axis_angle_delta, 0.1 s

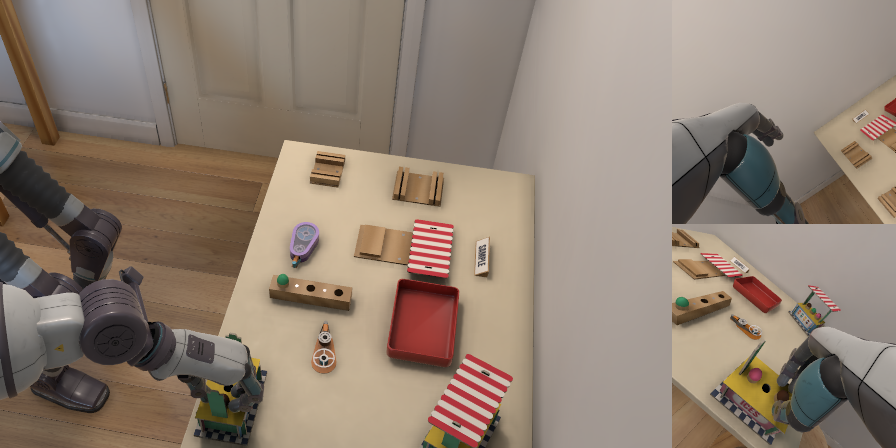R 659 -411 881, 0 0 -100, 97 25 0, 23, tips 21 37 153, 30 80 154, 6 79 154. L 706 332 1263, 0 0 -100, -100 0 0, 119, tips 22 14 152, 30 -130 154, 6 -130 154. Base. Camera 940 -887 1885, -15 64 -76, 97 25 2

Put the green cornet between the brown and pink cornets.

right position: 0.1 0.0 3.4; gripper: 2.3; thumb: 0.0 0.0 0.0; index: 0.0 0.0 0.0; middle: 0.0 0.0 0.0
left position: 0.0 0.0 0.0
base: 0.0 0.0 0.0
